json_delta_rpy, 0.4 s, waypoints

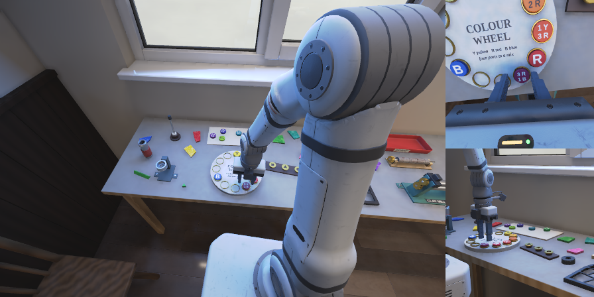R 376 119 814, -1 0 -100, 0 -100 0, 41. Camera 0 161 1442, 64 9 -76, 14 -99 0

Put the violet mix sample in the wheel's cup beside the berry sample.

{"arm": {"position": {"x": 125.3, "y": 84.5, "z": 24.5}, "rotation": {"roll": 0.0, "pitch": 0.2, "yaw": 24.9}}}
